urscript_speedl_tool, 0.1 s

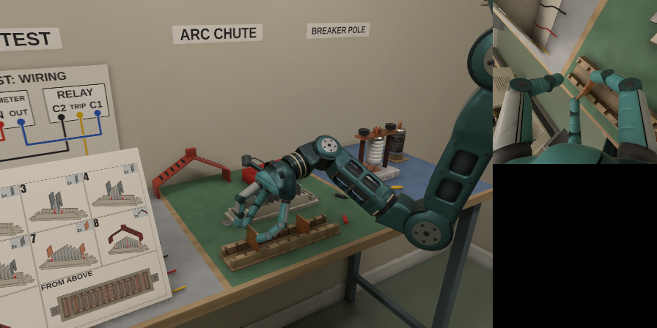R 1 422 671, -55 78 -31, 68 63 38, 51, tips 0 -29 150, 32 18 152, -30 17 152. Base. Camera 1361, 0 38 93, 100 1 0

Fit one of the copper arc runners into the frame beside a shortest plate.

speedl(in_tool([0.105, -0.037, -0.115, 0.00, 0.00, 0.00]), a=5)
rq_move(193)
set_thumb([0.000, 0.000, 0.000])
set_index([0.000, 0.000, 0.000])
set_middle([0.000, 0.000, 0.000])
set_base([0.000, 0.000, 0.00])
